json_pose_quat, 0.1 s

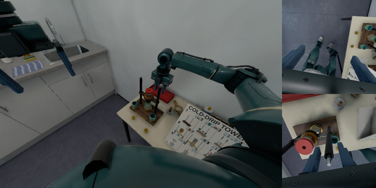R 475 -267 273, 0 0 -100, -86 -52 0, 41. L 389 152 514, 0 0 -100, 33 -94 0, 110. Base. Head -18 45. Camera 107 -26 666, 67 -22 -71, -32 -95 0
{"right": {"position": [0.475, -0.267, 0.273], "rotation": [0.001, -0.871, 0.492, 0.001], "gripper": 0.041}, "left": {"position": [0.389, 0.152, 0.514], "rotation": [0.002, 0.986, 0.170, 0.001], "gripper": 0.110}, "base": [0.000, 0.000, 0.000], "head": [-0.321, 0.784]}

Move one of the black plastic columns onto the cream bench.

{"right": {"position": [0.475, -0.267, 0.259], "rotation": [0.002, -0.871, 0.492, 0.000]}, "head": [-0.322, 0.783]}
